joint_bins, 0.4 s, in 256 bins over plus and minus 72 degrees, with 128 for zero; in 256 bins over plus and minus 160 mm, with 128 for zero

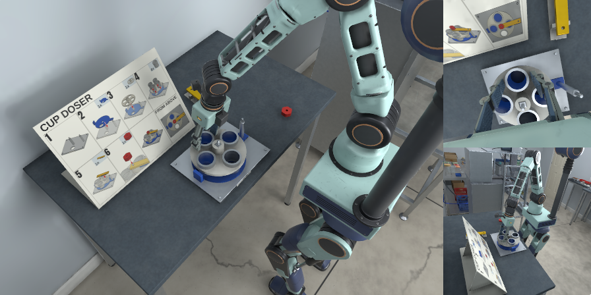R joints -10 21 22 122 -24 32 51, 426 192 86, 18 0 -98, -1 -100 0, 69. Torso joints 411. Base. Camera -51 682 959, 38 -45 -81, -77 -64 0

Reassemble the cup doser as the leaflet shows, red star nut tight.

129 127 129 128 129 129 127 128 128 128 128 128
